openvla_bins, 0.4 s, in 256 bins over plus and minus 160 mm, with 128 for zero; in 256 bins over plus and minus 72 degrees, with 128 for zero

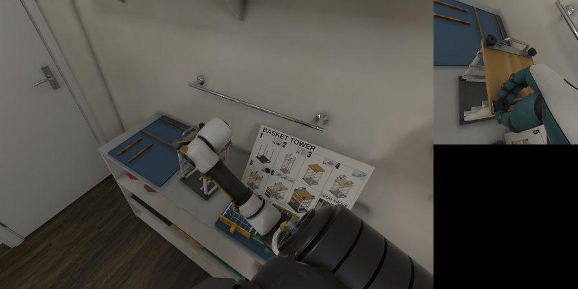R -47 50 724, -1 73 69, -27 -66 70, 19, tips 13 30 125, 24 65 125, 6 63 125, -9 41 57, -21 40 52. Base. Head -43 43. Camera 786, 0 -73 -68

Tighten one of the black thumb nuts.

130 128 129 128 82 85 66 128 124 128 128 130 128 128 131 128 128 128 128 128 128 128 128 128 128 128 128
